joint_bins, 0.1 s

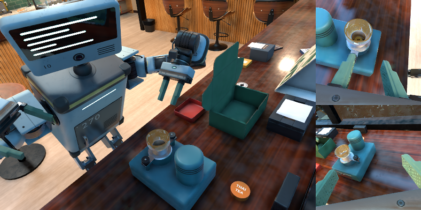R joints 74 84 14 138 -72 75 34, 344 -283 322, 77 48 -42, 51 -86 -7, 110. L joints 114 43 -53 108 -66 81 -17, 451 94 239, 7 -71 -70, -100 -6 -5, 44. Torso joints 424. Base. Camera 846 -325 650, -58 55 -60, 74 66 -12

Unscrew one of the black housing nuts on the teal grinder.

128 128 128 128 128 128 128 255 133 121 125 122 125 138 119 102 128 128 128 128
